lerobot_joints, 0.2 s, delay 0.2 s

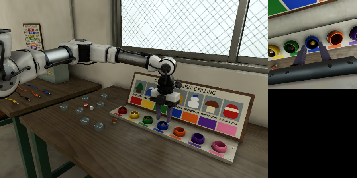R joints -22 94 97 94 -93 -82 -72, 738 -225 58, 1 -1 -100, 2 -100 1, 37. Torso joints 643. Base. Camera 137 -526 416, 75 58 -33, 62 -79 2
{"j1.pos": -22.2, "j2.pos": 94.0, "j3.pos": 97.0, "j4.pos": 93.6, "j5.pos": -93.2, "j6.pos": -82.2, "j7.pos": -72.3, "grip.pos": 33, "t1.pos": 642.5, "forward.pos": 0.0, "left.pos": 0.0, "turn_left.pos": 0.0}

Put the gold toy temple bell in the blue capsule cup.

{"j1.pos": -22.3, "j2.pos": 95.2, "j3.pos": 96.0, "j4.pos": 93.6, "j5.pos": -94.5, "j6.pos": -83.1, "j7.pos": -72.1, "grip.pos": 0, "t1.pos": 641.5, "forward.pos": -0.2, "left.pos": 0.2, "turn_left.pos": 0.0}
